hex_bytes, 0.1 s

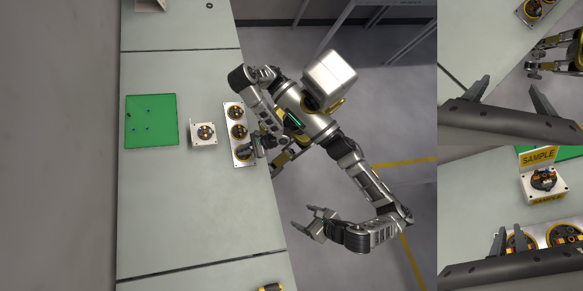R 195 871 298, -71 70 -10, -14 0 99, 17. L 404 776 12, -27 91 32, 77 0 64, 84. Base. Camera 953, 10 93 34, 99 -10 0

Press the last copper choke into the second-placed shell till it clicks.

94388F83680A7F27F5C708008008008008008003CD800800800
